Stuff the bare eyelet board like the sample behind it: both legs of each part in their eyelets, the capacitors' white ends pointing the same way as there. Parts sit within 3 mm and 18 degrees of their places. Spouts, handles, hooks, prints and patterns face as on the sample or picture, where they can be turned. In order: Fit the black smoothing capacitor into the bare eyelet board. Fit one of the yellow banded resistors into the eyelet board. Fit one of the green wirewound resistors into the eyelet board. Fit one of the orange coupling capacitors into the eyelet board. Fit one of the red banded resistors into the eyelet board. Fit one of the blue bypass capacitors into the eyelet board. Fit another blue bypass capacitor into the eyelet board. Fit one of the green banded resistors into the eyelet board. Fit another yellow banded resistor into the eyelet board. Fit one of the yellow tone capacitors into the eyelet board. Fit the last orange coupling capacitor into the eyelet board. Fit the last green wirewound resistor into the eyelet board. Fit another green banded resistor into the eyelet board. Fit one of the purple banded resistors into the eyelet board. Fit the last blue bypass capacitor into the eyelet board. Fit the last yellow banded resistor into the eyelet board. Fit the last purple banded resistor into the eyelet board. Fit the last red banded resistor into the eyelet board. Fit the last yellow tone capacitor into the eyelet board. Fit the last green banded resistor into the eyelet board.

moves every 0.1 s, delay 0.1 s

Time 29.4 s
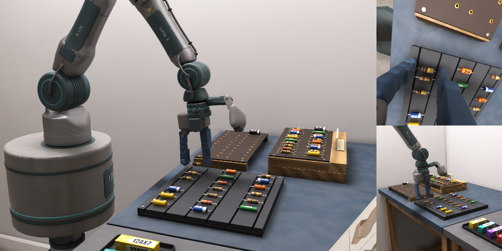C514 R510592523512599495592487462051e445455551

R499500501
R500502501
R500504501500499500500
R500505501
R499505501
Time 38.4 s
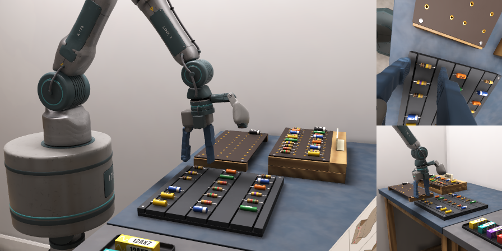C514 R513591527512599495592487464061e446455553

R499512501
R499510501
R499507501
R499503501
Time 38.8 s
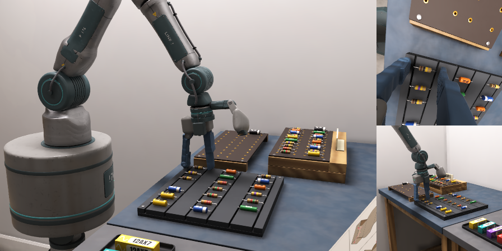C514 R513596527512599495592487464061e449457552

R499501501
hold
hold
R499501501500500499490
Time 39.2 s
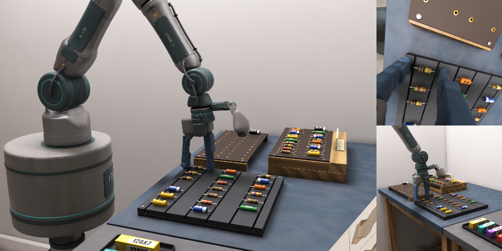C514 R513596527512599496592488464061e450457552

hold
hold
hold
hold
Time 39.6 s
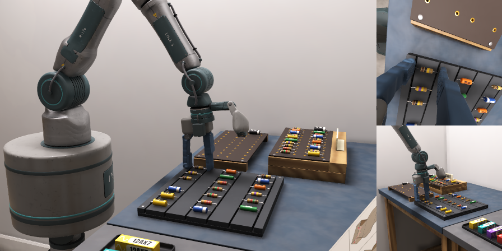C514 R512596527511599496592488464053e450457552

R499501501
R499501501499500498491
R499501501
hold
hold
